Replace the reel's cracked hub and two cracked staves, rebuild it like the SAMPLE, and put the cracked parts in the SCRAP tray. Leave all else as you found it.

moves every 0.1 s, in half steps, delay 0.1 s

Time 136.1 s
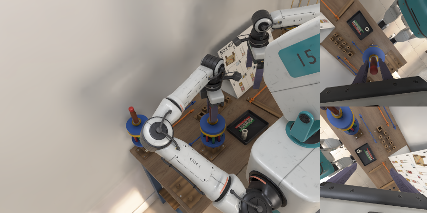C549 R568695440500600501502499600128e643628431 L519701397499600500535500407038e474637338

L500500500501394498500e511472487
L500500500502394501500
L500498500502394501500
L500498500500392500500
L500500500500392500500
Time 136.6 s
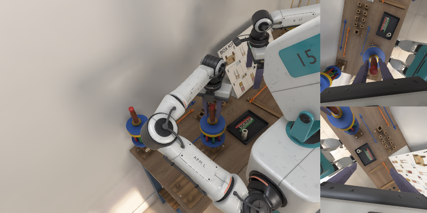C549 R568695440500600500502500600128e643628431 L519701397500600500595500470038e477632335

L500500500502394501500e521468488
L500500500502394501500
L500500500500392500500
L500500500500392500500
L500500500500394500500e530466488
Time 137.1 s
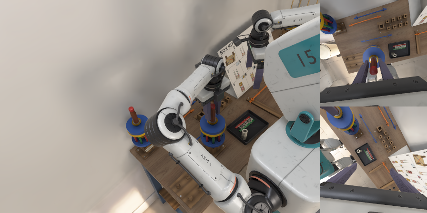C549 R568695440500600500502500600128e643628431 L519701397500600500569500573038e483622332

L500500500502394501500
L500500500502394501500
L500500500500394500500
L500500500500398500462
L500500500500418500500
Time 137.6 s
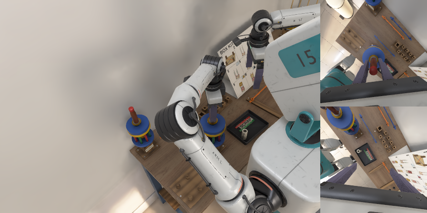C549 R568695440500600500502500600128e643628431 L519701397500600500486500599038e490616330

L500500500500444500500
L500500500500472500500
hold
hold
hold
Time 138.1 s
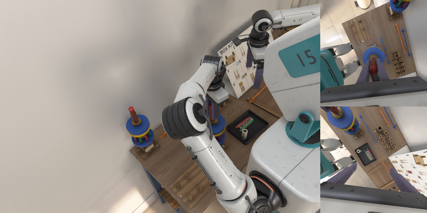C549 R568695440500600501502499600128e643628431 L519701397500600500452500588024e495612329

hold
L500500500500524500500
L500500500500550500500
L500500500500576500500
L500500500500596500500e470522508
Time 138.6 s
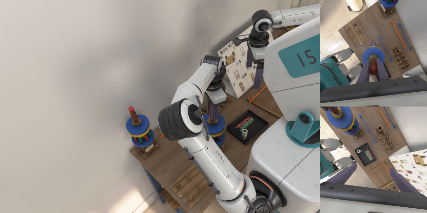C549 R568695440500600500502500600128e643628431 L519701397500600500476500597024e493614330

L500500500500604500500
L500500500500606500500
L498500499500606500500
L498500499500606500500
L500500500499606502500
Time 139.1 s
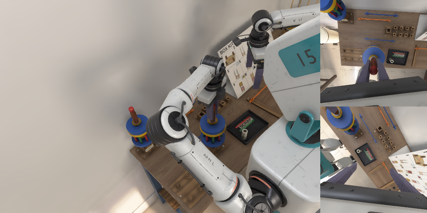C549 R568695440500600500502500600128e643628431 L519701397500600500568500574024e484621332

L500500500497606501500e483526512
L497500501497606501500
L498500499499606502500
L498500499499606502500
L498500499499606502500e488524512
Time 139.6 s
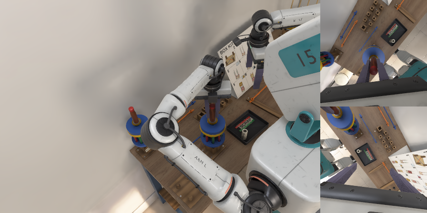C549 R568695440500600500502500600128e643628431 L519701397500600500596500473024e476632335

L498500499499606502500
L500500500499606502500
L500500500499606502500
L498500499499606502500e495520511
L498500499499606502500
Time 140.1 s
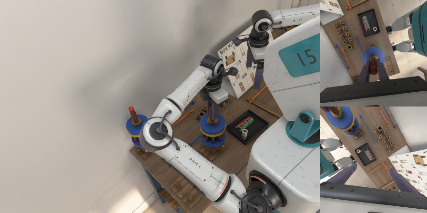C549 R568695440500600501502500600128e643628431 L519701397501600500529500404024e473639338

L498500499499606502500
L500500500499606502500
L500500500499606502500e497518510
L500500500499608502500
L500500500499608502500
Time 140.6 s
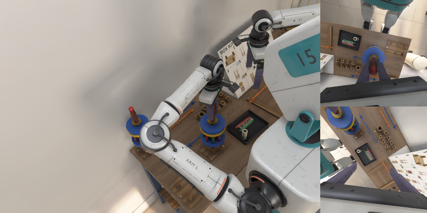C549 R568695440500600500502500600128e643628431 L519701397501600500443500418024e471644340

L500500500501606503500
L497500501499606502500e497516505
L497500501500606500500
L500500500500598500515
L500500500501562503500
